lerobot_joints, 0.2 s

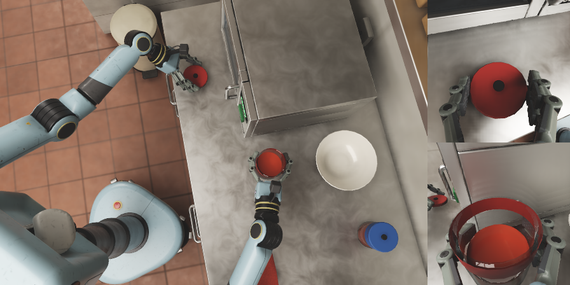R joints 1 41 103 79 -31 143, 567 -339 1030, 86 44 -26, 45 -89 -1, 76. L joints 50 -8 40 37 -72 116, 671 0 925, 24 -67 -70, -90 -42 9, 79. Torso joints 515. Camera 361 -303 1994, 14 12 -98, 56 -83 -2
{"right_j1.pos": 0.8, "right_j2.pos": 41.2, "right_j3.pos": 103.1, "right_j4.pos": 78.7, "right_j5.pos": -30.7, "right_j6.pos": 142.9, "right_grip.pos": 73, "left_j1.pos": 50.0, "left_j2.pos": -8.3, "left_j3.pos": 40.4, "left_j4.pos": 37.1, "left_j5.pos": -71.5, "left_j6.pos": 115.9, "left_grip.pos": 76, "t1.pos": 514.7}

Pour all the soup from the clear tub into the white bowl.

{"right_j1.pos": 5.8, "right_j2.pos": 43.2, "right_j3.pos": 96.3, "right_j4.pos": 76.6, "right_j5.pos": -30.3, "right_j6.pos": 144.9, "right_grip.pos": 49, "left_j1.pos": 50.3, "left_j2.pos": -8.3, "left_j3.pos": 38.9, "left_j4.pos": 37.4, "left_j5.pos": -70.6, "left_j6.pos": 115.1, "left_grip.pos": 70, "t1.pos": 514.7}
